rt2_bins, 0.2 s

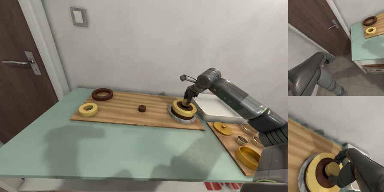R 466 -588 123, 0 0 -100, 71 -71 0, 38, tips 15 19 124, 23 72 125, 7 72 125, -10 43 57, -22 41 52. L 374 351 377, 0 0 -100, -100 0 0, 96, tips 15 12 123, 21 -106 124, 4 -106 125, -13 -107 122, -28 -104 102. Base. Head -32 21. Camera 185 -50 445, 70 -50 -52, -52 -85 12

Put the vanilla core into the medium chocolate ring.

0 128 129 128 128 128 128 194 128 128 128 128 128 128 128 128 128 128 128 128 128 128 128 128 128 128 128 128 128 0 128 128 128 128 128 128 128 128 128 128 128 128 128 128 128 128 128 128 128 128
